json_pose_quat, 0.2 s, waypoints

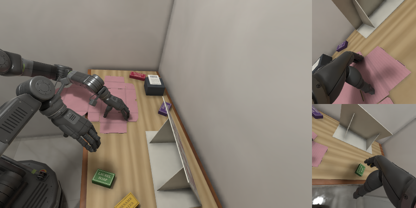R 484 81 183, 0 0 -100, 100 0 0, 96, tips 15 -12 123, 21 106 124, 4 106 125, -13 107 122, -28 104 102. L 513 361 27, 2 1 -100, -98 -18 -3, 96, tips 15 12 123, 21 -106 124, 4 -106 126, -13 -107 122, -28 -104 102. Base. Camera 714 -254 716, -1 76 -65, 97 17 19
{"right": {"position": [0.484, 0.081, 0.183], "rotation": [0.000, 0.707, 0.707, -0.001], "gripper": 0.096, "thumb": [0.015, -0.012, 0.123], "index": [0.021, 0.106, 0.124], "middle": [0.004, 0.106, 0.125], "ring": [-0.013, 0.107, 0.122], "little": [-0.028, 0.104, 0.102]}, "left": {"position": [0.513, 0.361, 0.027], "rotation": [0.012, -0.769, 0.639, -0.005], "gripper": 0.096, "thumb": [0.015, 0.012, 0.123], "index": [0.021, -0.106, 0.124], "middle": [0.004, -0.106, 0.126], "ring": [-0.013, -0.107, 0.122], "little": [-0.028, -0.104, 0.102]}, "base": [0.000, 0.000, 0.000]}

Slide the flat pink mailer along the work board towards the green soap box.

{"left": {"position": [0.516, 0.355, 0.025], "rotation": [0.009, -0.768, 0.640, -0.006], "thumb": [0.018, 0.010, 0.124], "middle": [0.006, -0.109, 0.125]}}
